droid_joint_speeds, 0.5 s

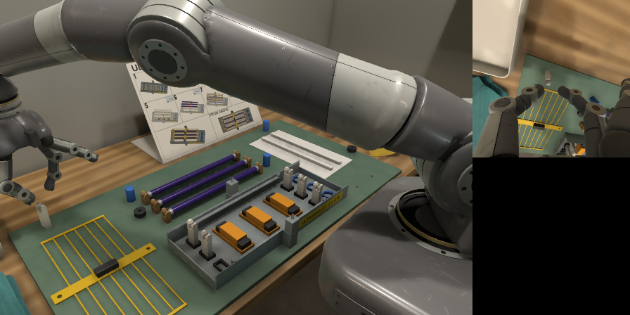R joints -37 65 -27 45 -5 89 69, 732 318 115, 1 -8 -100, 24 -97 8, 26, tips 0 -26 176, 30 125 157, 0 23 178, -30 125 157. Torso joints 800. Base. Camera -7 495 565, 59 -63 -50, -72 -69 1

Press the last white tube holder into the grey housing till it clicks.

[0.01, 0.05, 0.00, -0.07, 0.00, 0.03, 0.05, 0.83, 0.000, 0.000, 0.000, 0.000, 0.000, 0.000, 0.000, 0.000, 0.000, 0.000, 0.000, 0.000, 0.000, 0.000, 0.000, 0.000]
